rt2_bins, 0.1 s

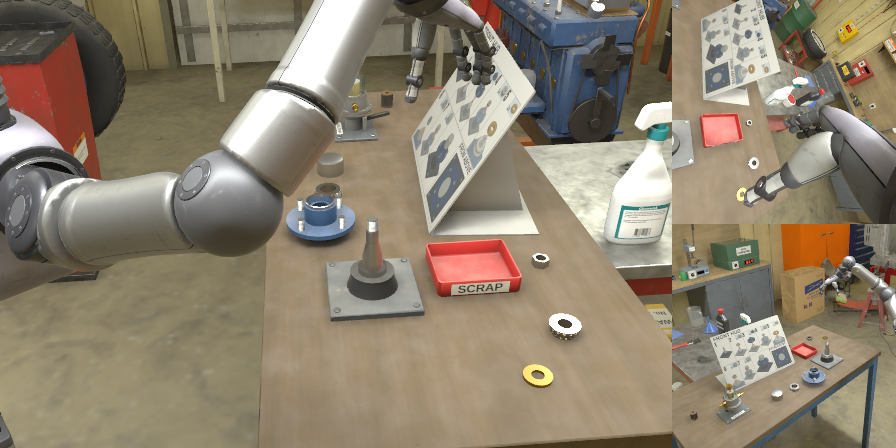R 461 -364 367, 0 0 -100, 100 0 0, 81, tips 13 -10 103, 18 89 104, 3 90 105, -11 90 102. Base. Camera -87 -842 619, 54 66 -52, 77 -64 -3

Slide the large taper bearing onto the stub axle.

0 131 135 124 128 128 128 0 128 128 128 128 128 128 128 128 128 128 128 128 128 128 128
